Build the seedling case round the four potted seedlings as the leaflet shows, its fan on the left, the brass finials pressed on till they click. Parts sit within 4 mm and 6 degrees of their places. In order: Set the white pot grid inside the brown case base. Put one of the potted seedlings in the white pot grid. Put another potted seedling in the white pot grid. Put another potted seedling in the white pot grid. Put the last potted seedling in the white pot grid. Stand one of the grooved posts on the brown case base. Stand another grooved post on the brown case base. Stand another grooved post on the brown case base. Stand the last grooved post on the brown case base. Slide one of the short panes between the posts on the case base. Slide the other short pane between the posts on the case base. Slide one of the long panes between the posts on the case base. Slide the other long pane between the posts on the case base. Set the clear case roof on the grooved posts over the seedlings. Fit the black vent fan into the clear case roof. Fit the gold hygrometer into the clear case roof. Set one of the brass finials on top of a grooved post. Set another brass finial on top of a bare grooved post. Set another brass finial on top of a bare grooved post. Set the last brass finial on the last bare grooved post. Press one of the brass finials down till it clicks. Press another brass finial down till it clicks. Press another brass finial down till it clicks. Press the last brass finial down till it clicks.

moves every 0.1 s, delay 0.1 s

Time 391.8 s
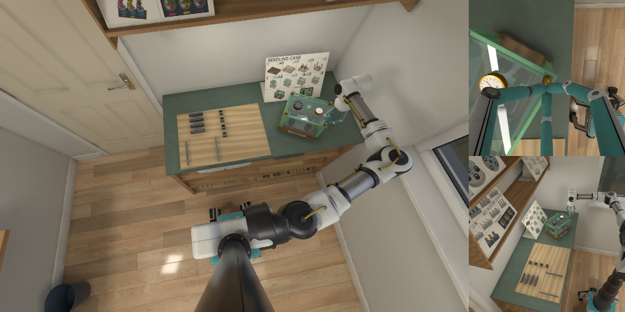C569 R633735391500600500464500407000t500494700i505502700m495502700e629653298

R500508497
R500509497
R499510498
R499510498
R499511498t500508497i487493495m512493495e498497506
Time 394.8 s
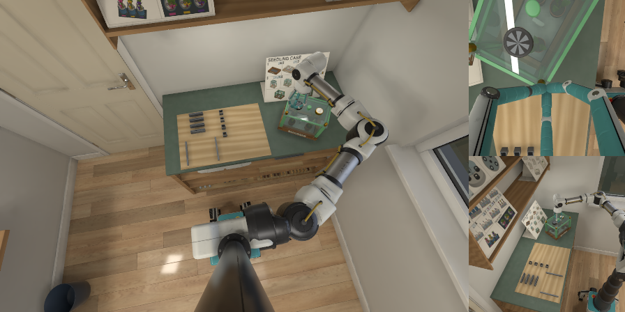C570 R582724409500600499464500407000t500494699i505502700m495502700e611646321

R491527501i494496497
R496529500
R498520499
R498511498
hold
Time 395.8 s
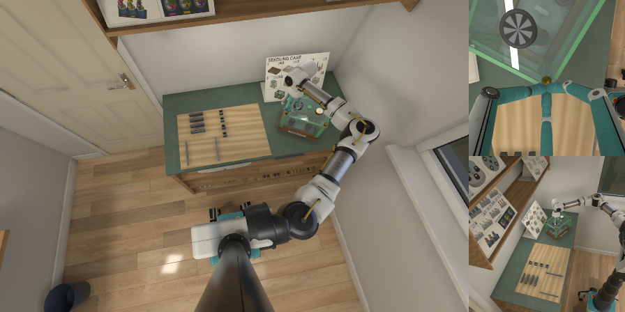C570 R578735411500600500464500407000t500494699i505502700m495502700e609650324

R499508498
R499509498t500504499
R499510498
R499509499
R499511499i492496497m507496497
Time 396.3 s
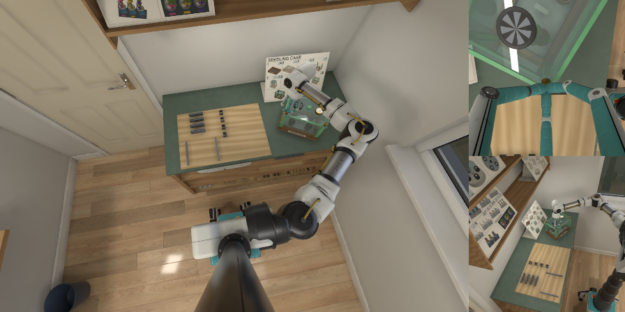C569 R578738411500600500464500407000t500493699i505501700m495501699e609652325

R499513499t500507498i488494496m511494496
R500514499
Ri487494496
Rt500508497
hold
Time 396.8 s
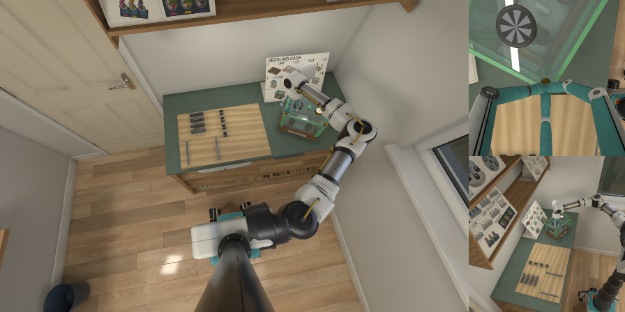C569 R578738413500600501465501407000t500493699i505501699m495501699e609652327

Rm512495496
Ri486494496
R501510498
R501504498
R501497498
R500488498t500508498e501492498
R500480498m513494496
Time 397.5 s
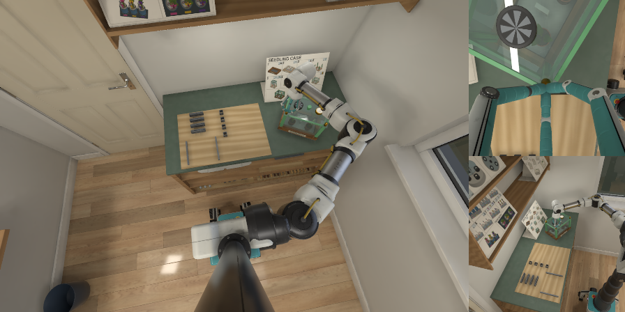C569 R579738412500600500464500407000t500493699i505501700m495501699e609652326

R499475497i489494495m512494496
R498478497t500509497i487494494m513493495
R498486497t500510496i486493493m514493494
Rt500511496i484492493m516492493
Rt500512495i483491492m517491492
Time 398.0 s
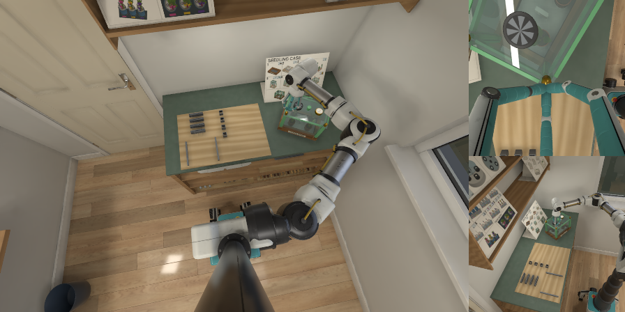C569 R578732411500600500464500407000t500494699i504502700m496502700e609650324

Rt500513495i482490491m518490491
Rt500505498i491496496m509495496
Rt500504499i493496497m507496497
Rt500504499
Ri493496497m507496497 B502497500
B510488500
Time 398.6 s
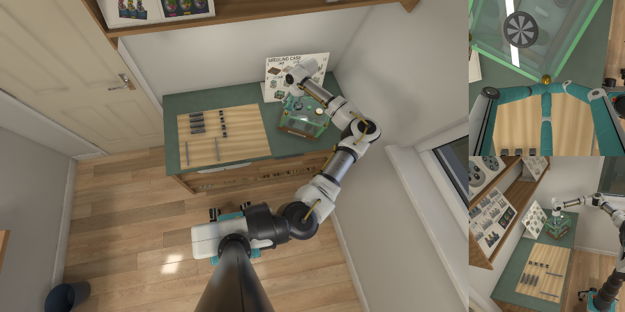C569 R578731411500600500464500407000t500493700i505502700m495502700e609649324

B521475500
B529464500
Rt500504498 B532459500
B532460501
B528467501
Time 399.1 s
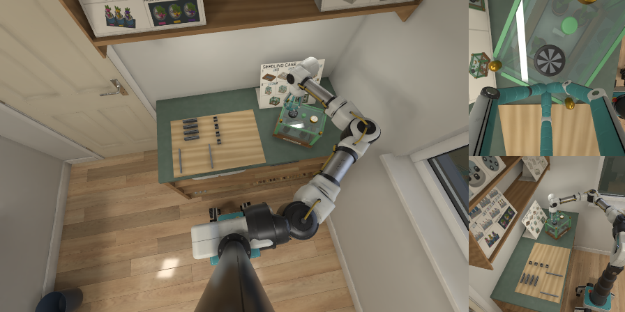C570 R581732411500600500464500407000t500493699i505502700m495502700e610650322

B519479500
Rm506496497 B508492500
hold
Ri493497497
hold
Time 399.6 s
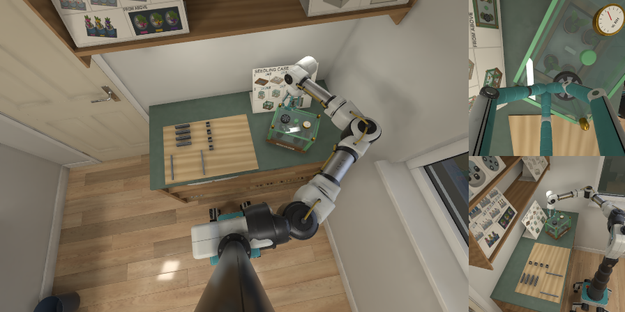C570 R574731410500600500464500407000t500493699i505501700m495502700e605649323

hold
hold
hold
Ri494496497
hold
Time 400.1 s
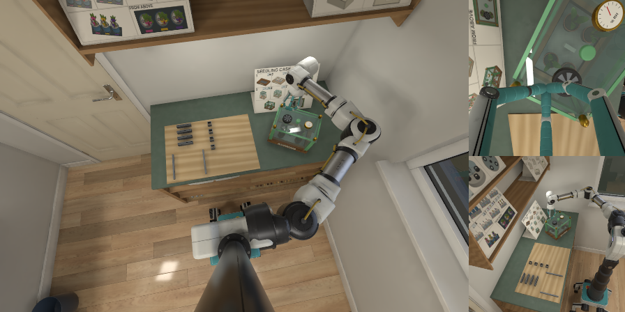C570 R578732411500600500464500407000t500493699i505501700m495502700e609649324

hold
Ri494497497
hold
hold
hold
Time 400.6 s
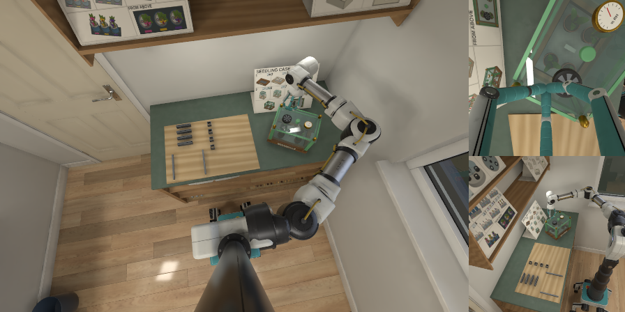C570 R578731411500600500464500407000t500493699i505501700m495501700e609649324

R495497507
R491496516
R485494527
R483494533
R484496530
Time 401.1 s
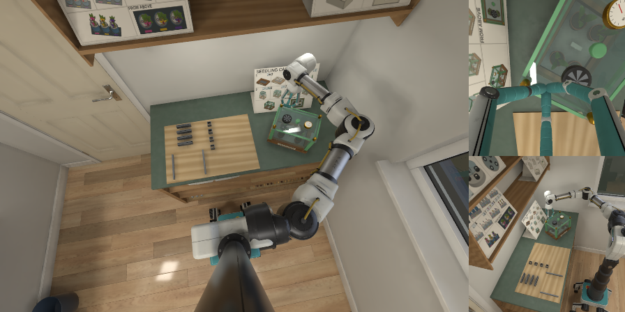C570 R574730418500600499464499407000t500493699i505501700m495501700e601649330

R488501522
R493509513
R497514507
R499513503
hold
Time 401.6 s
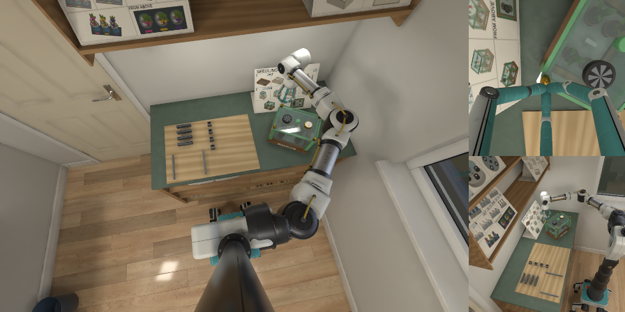C570 R572733424500600499464499407000t500493699i505501700m495501700e594651334

hold
hold
hold
hold
R499502498
R499505497
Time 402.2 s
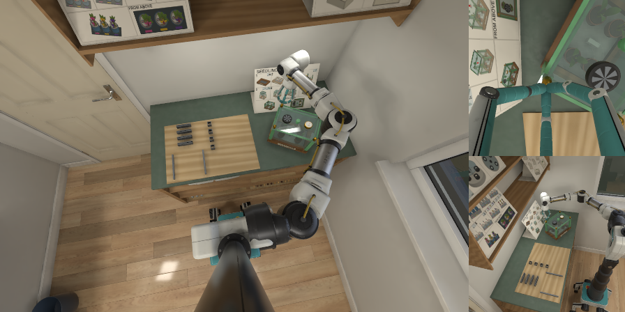C570 R572735425500600500464500407000t500493699i505501700m495501700e594652335

R499508497
R499509498e497504501
R499510498e496503502
R499510499
R499510498i492496498
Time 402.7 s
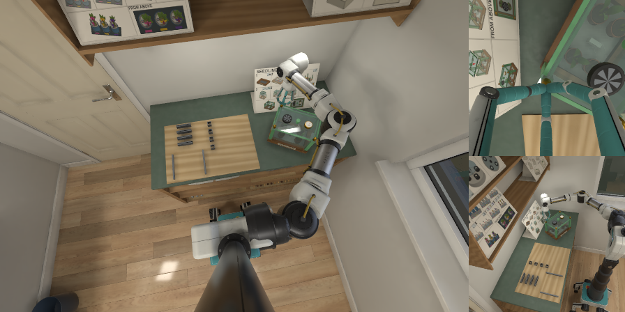C570 R572738425500600500464500407000t500493699i505501699m495501699e594653335

R499513498t500507497i488494496m511495496
hold
R500513499t500508498
hold
Ri487494497m512495497
